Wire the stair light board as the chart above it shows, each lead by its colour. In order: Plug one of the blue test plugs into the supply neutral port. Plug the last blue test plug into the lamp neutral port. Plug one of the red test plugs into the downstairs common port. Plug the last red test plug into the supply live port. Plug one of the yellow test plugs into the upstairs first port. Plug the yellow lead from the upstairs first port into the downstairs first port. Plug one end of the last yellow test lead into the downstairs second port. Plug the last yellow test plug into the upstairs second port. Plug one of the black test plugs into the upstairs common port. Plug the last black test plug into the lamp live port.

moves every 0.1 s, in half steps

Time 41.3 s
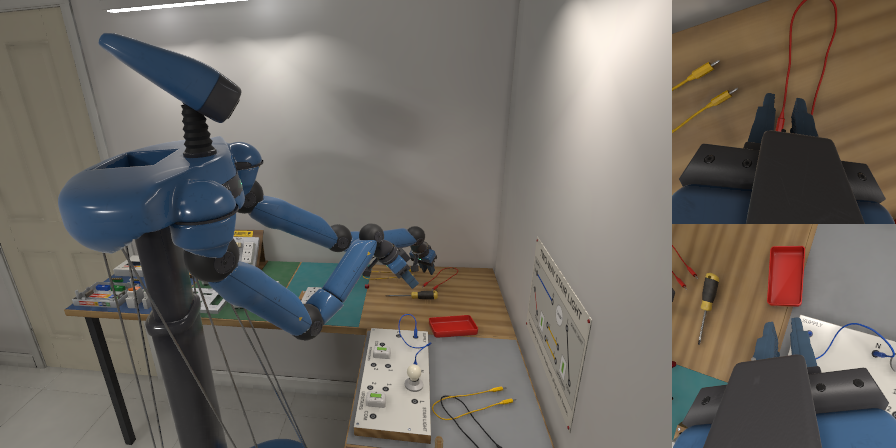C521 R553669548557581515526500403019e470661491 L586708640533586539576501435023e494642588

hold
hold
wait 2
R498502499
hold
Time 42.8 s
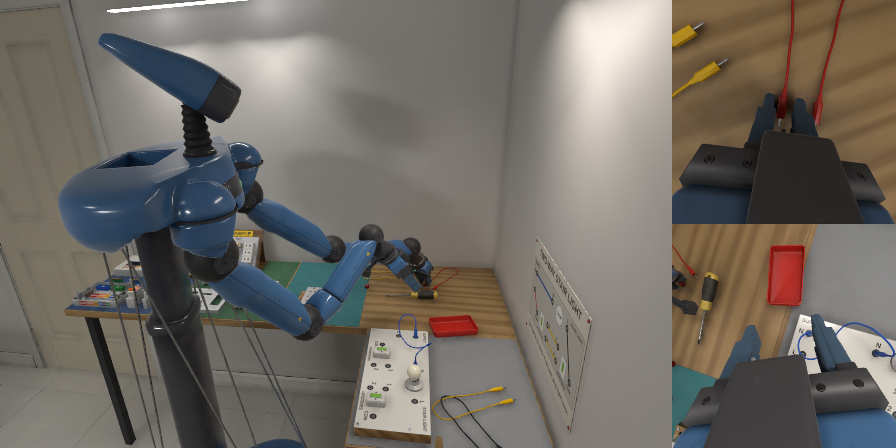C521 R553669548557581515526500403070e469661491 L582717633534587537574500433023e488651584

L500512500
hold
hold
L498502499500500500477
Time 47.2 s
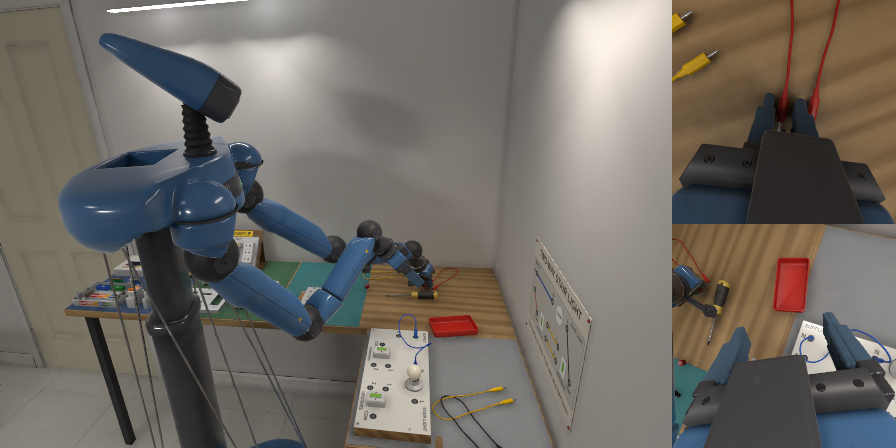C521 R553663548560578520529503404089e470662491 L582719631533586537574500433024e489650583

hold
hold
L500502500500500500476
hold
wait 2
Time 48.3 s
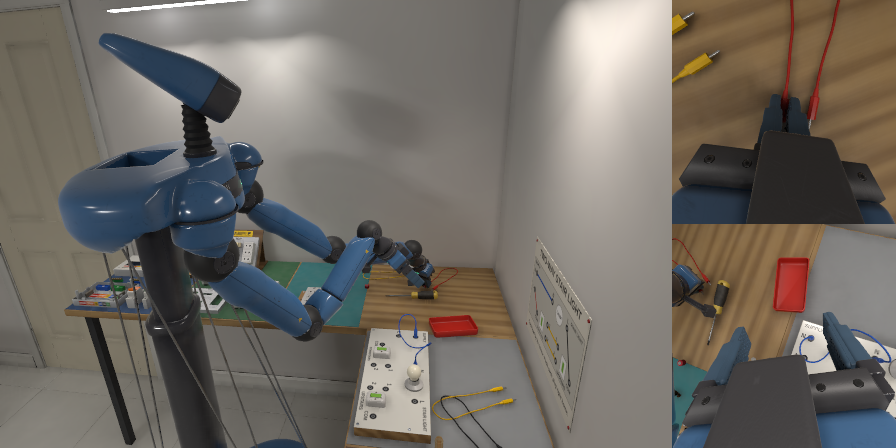C521 R553663548560578520529503404089e470662491 L582716631533586537574500433010e488651582

R498500499500498500500 L503416493500508496500
L504402484502516490500
R498502499500496500500 L500394478506520485500
R500504500499496502500 L496394472507524483500
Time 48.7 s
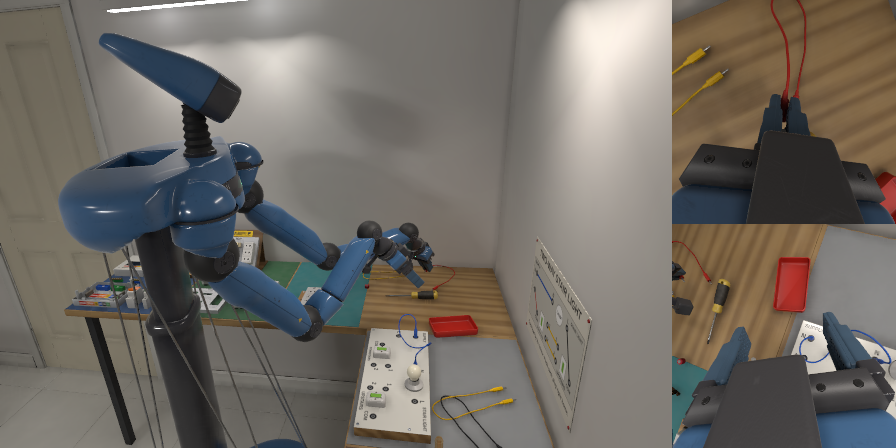C521 R553663548559578521531503405089e470662490 L583695628543583535567497426010e483657580

R500506500497496501500 L491396470506528481500
R499504502497496501500 L489394469504528480500
R497504501499496502500 L487394469505528478500
R500504500500496500500 L488394467505528478500
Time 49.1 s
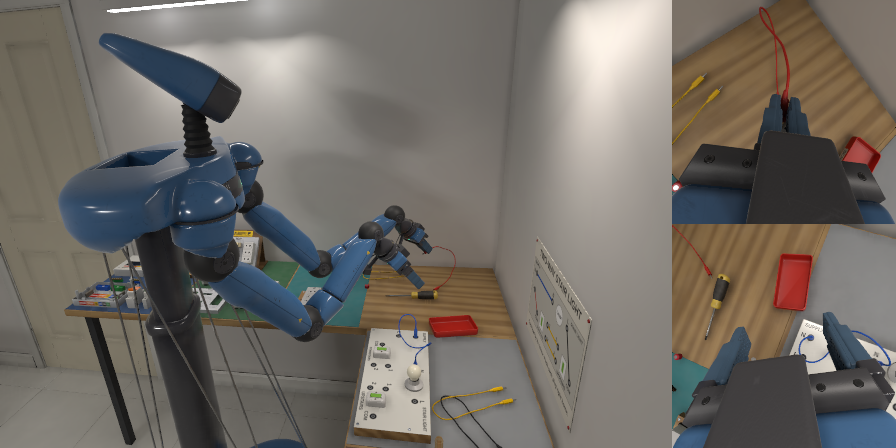C521 R553664548558579522534502406089e470662490 L580672621562574527549491413010e476663579

R501504498500496500500 L488394467505528478500
R498504499499496502500 L488394467503528477500
R498504499 L486394466503528477500
R500504500500498500500 L484392465504526480500
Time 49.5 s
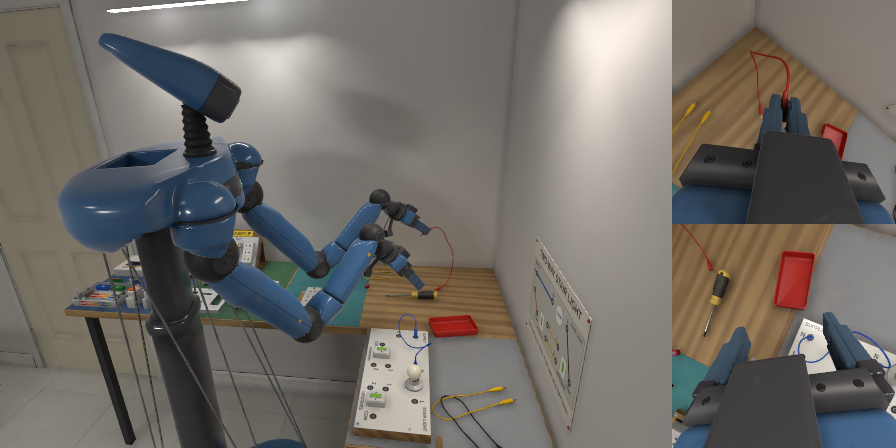C521 R553666548556579523536502407089e470662489 L577648613578561514528487405010e474663581

R500504500498496499500 L480394464504526480500
R500504500497496501500 L478398460504526480500
R499504502499496502500 L476400453506524481500
R499504502 L475404446506524481500
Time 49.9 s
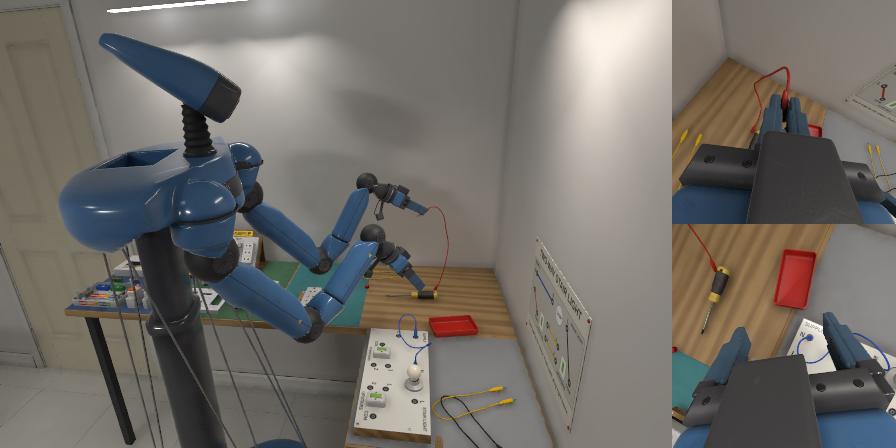C521 R553667549555580524539501408089e470662489 L572625604587548501507489401010e477661584

R498504499500496500500 L472410436506526481500
R498504499 L473414430506526481500
R500504500499496502500 L471420423507526479500
R500504500 L471424419507526479500
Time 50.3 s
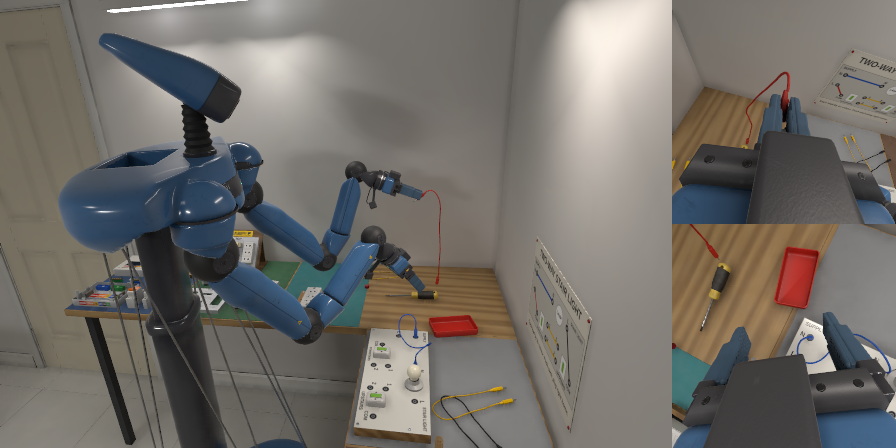C521 R553668549554580525541501409089e470663489 L566606589593535485486495401010e480658584

R500502500498498499500 L468432415506526481500
R499502502498496499500 L466438414504526480500
R497502501 L468446422503524482500
R498502499499498502500 L470454431504522484500
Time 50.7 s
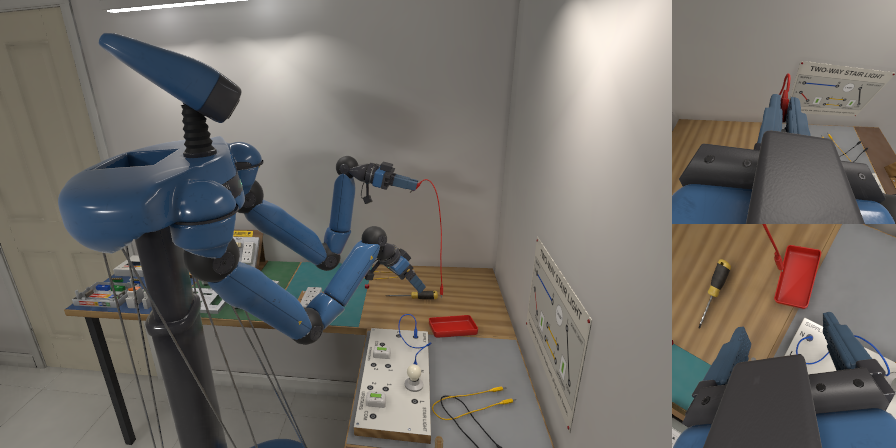C521 R553669549554580526543500410089e470663488 L558593570592522469468502405010e483656581

R500502500 L473466445503518488500
R500502500500498500500 L478476460502512490500
L490486478500506494500
hold
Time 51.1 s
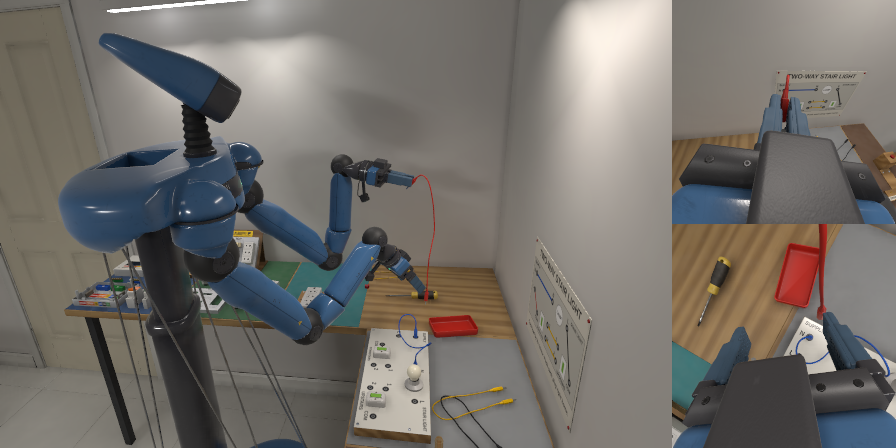C521 R553669549553581526544500410089e470663488 L554587561590516460459506409010e485656579

L500500500
hold
hold
hold
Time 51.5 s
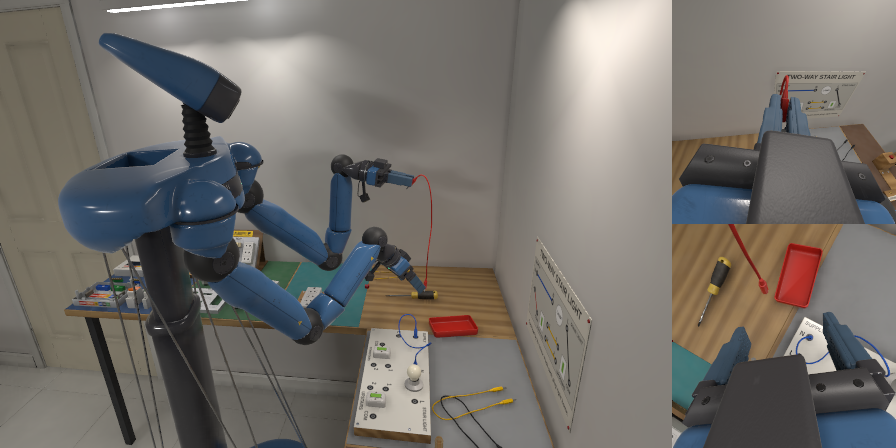C521 R553669549553581526544500410089e470663488 L554587561590516460459506409010e485656579

hold
hold
hold
hold
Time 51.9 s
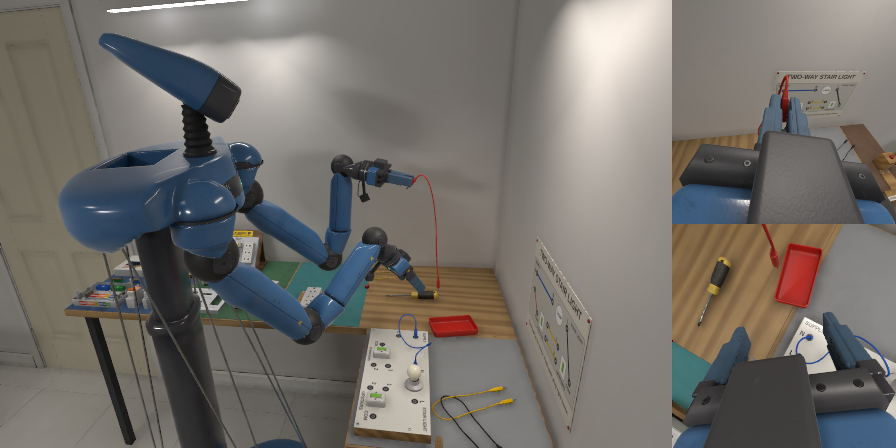C521 R553669549553581526544500410089e470663488 L554587561590516460459506409010e485656579

hold
hold
hold
hold
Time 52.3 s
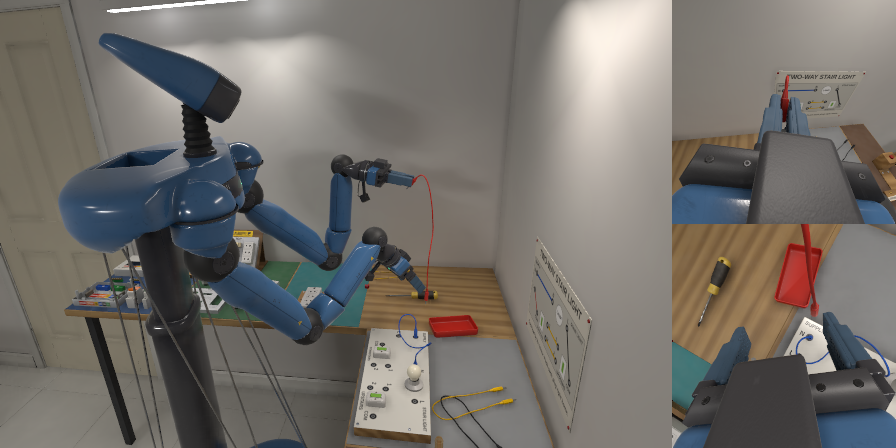C521 R553669549553581526544500410089e470663488 L554587561590516460459506409010e485656579

hold
hold
hold
hold
